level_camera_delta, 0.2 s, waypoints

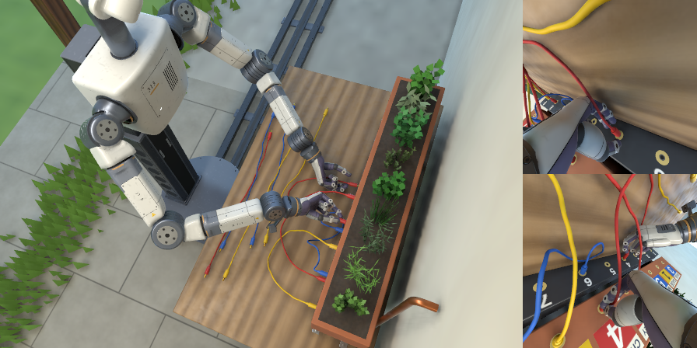R 108 1284 434, 87 16 -46, 32 54 78, 0, tips 13 42 123, 23 45 123, 6 58 127, -10 43 56, -22 42 50. L 161 1381 613, 95 14 -27, 29 -66 70, 27, tips 15 -26 125, 24 -68 125, 7 -68 125, -10 -41 65, -22 -39 59. Base. Camera 1422, -9 90 42, 99 10 0

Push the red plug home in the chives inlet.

R501498495499501500501t505519492i497494497m499483492r500500500l500500500 L501500499500500500499t500500500i500500500m499501500r500501501l500500500 B500500500
